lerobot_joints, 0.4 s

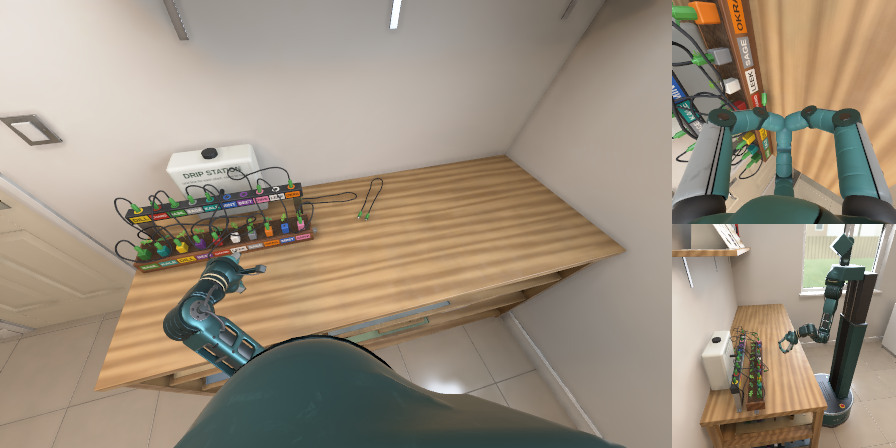R joints -44 9 123 -54 -85 -117, 478 203 112, 55 11 -83, -74 53 -42, 0, tips 0 -8 136, 8 5 135, -7 4 137. Torso joints 638. Base. Camera 104 -19 709, 62 -15 -77, -24 -97 0
{"j1.pos": -44.5, "j2.pos": 9.4, "j3.pos": 123.2, "j4.pos": -54.4, "j5.pos": -84.8, "j6.pos": -116.7, "grip.pos": 0, "thumb_x.pos": 0.0, "thumb_y.pos": -7.9, "thumb_z.pos": 135.5, "index_x.pos": 8.3, "index_y.pos": 4.8, "index_z.pos": 135.5, "middle_x.pos": -6.7, "middle_y.pos": 3.9, "middle_z.pos": 136.9, "t1.pos": 638.4, "forward.pos": 0.0, "left.pos": 0.0, "turn_left.pos": 0.0}

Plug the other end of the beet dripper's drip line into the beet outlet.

{"j1.pos": -40.9, "j2.pos": 18.7, "j3.pos": 108.0, "j4.pos": -38.0, "j5.pos": -97.0, "j6.pos": -129.0, "grip.pos": 0, "thumb_x.pos": 0.0, "thumb_y.pos": -7.4, "thumb_z.pos": 135.2, "index_x.pos": 6.9, "index_y.pos": 4.0, "index_z.pos": 134.8, "middle_x.pos": -3.7, "middle_y.pos": 1.5, "middle_z.pos": 134.7, "t1.pos": 638.4, "forward.pos": 0.0, "left.pos": 0.0, "turn_left.pos": 0.0}
